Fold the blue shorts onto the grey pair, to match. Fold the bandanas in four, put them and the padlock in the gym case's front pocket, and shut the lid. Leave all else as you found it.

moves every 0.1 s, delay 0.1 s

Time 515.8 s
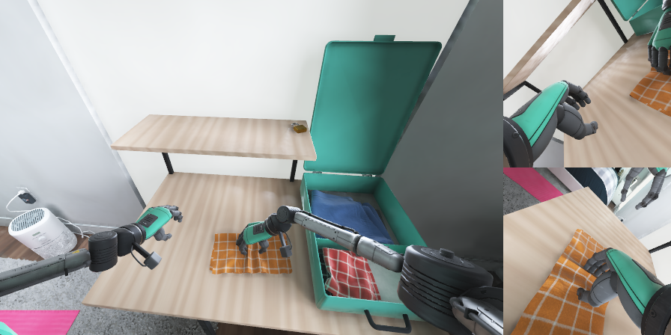C539 R500664337499600501400499504043t515520624i521578625m504579625r487579622l472581609e569581278 L432633342504593537464536414040t515481624i521426625m504425625r487426622l472423609e373557247 E506537

Rt500491501
R502505499m500499500
hold
Rt501494500
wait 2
R502505498
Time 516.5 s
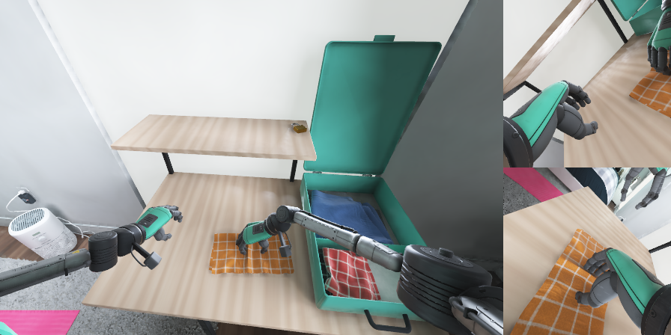C539 R500664337499600501400499504051t515513624i521579626m504579626r487579622l472582609e569581278 L432633342504593537464536414040t515481624i521426625m504425625r487426622l472423609e373557247 E506537

Rt501497501
R502505498499499500500
Rt501501500i500498500m500498500r500498500l500497500
Rt501505499i500496499r500494500l500493500
R502504499500500500500t501515498i500492499m500496499
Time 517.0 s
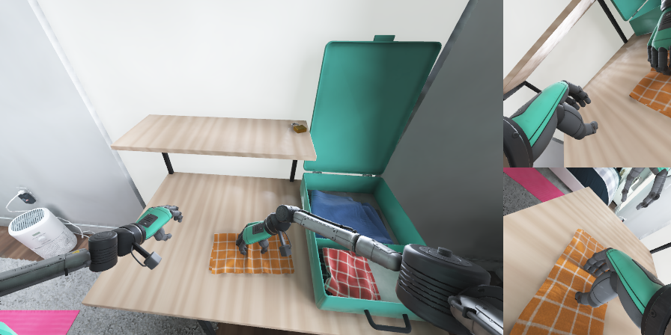C539 R500664337500600501400500503050t515513625i521578626m504578626r487578622l472580609e569581279 L432633342504593537464536414040t515481624i521426625m504425625r487426622l472423609e373557247 E506537

R502504499t502524496i499488498m500493499r500495500l500495500
Rt502525495i499487498m500492499r500496499l500496500
R501504498i500489498m500492499r500494500l500495500
Rt500503500i500494500m500494500r500493500l500493500
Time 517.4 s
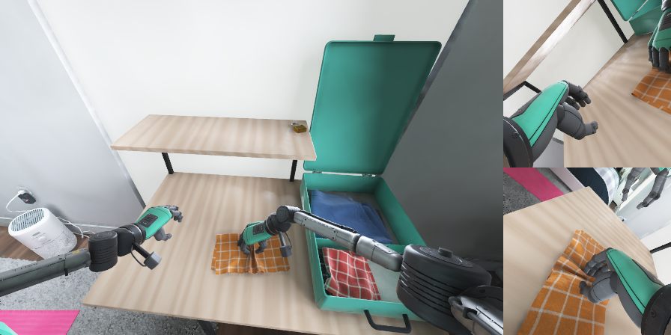C539 R500665336500600501400500503016t517537621i520565624m504570624r487571622l472573609e569581278 L432633342504593537464536414040t515481624i521426625m504425625r487426622l472423609e372557247 E506537

R501504499t499496502i500499501r500493500l500493500 L500500500
R501504499t499493503m500497501r500494500l500494500
Rt499493503r500495500l500495500
R502505499t499494502i500502501l500497500
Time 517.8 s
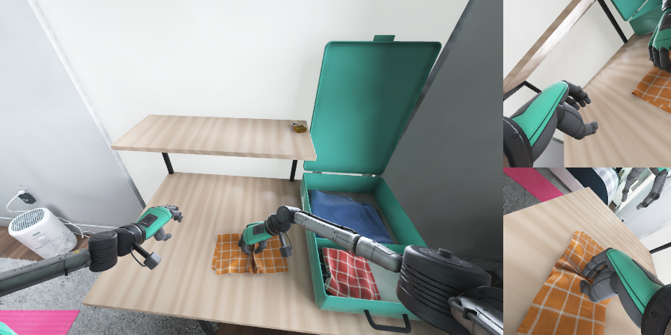C539 R500665337499600501400499503013t516535622i520561624m504566624r487563622l472564609e569581278 L432633342504593537464536414040t515481624i521426625m504425625r487426622l472423609e372557247 E506537

Rt499493502i500504501m500501501r500502500l500502500
Rt499490502i501508501m500505501r500508500l500508500
R503505499t499488502i501510501m500507501r500509500l500509500
Rt499488502i500509501r500508500l500508500
